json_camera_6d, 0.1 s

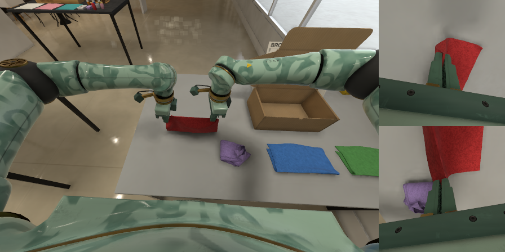R 99 -34 533, 0 55 84, -3 -84 55, 3. L -101 -31 549, -10 55 83, 6 -83 56, 2. Base. Head 3 56. Camera 578, 0 -56 -83
{"right": {"position": [0.099, -0.034, 0.533], "rotation": [-1.000, 0.022, -0.020, -0.030, -0.837, 0.547], "gripper": 0.003}, "left": {"position": [-0.101, -0.031, 0.549], "rotation": [-0.994, -0.102, -0.048, 0.058, -0.829, 0.556], "gripper": 0.002}, "base": [0.000, 0.000, 0.000], "head": [0.052, 0.980]}

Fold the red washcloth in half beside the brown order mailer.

{"right": {"position": [0.098, -0.019, 0.536], "rotation": [-1.000, 0.021, -0.019, -0.028, -0.836, 0.548], "gripper": 0.000}, "left": {"position": [-0.102, -0.015, 0.551], "rotation": [-0.994, -0.097, -0.042, 0.057, -0.828, 0.557], "gripper": 0.000}, "base": [0.000, 0.000, 0.000], "head": [0.052, 0.979]}
